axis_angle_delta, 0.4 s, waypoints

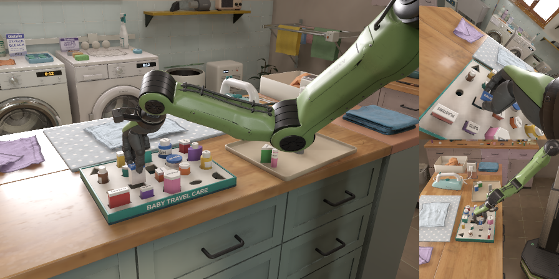R 525 -459 77, 1 3 -100, 35 -94 -2, 17, tips 15 31 124, 24 62 125, 6 63 125, -10 43 56. Base. Camera 496 319 467, -17 -91 -39, -98 17 2

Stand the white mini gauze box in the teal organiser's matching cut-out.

position: 0.0 0.1 -0.3; rotation: 0.86 -0.11 -0.49 0.4; gripper: 0.2; thumb: 0.1 1.2 -0.3; index: -0.1 -0.7 -0.2; middle: -0.1 -0.4 -0.1; ring: 0.0 0.0 0.0
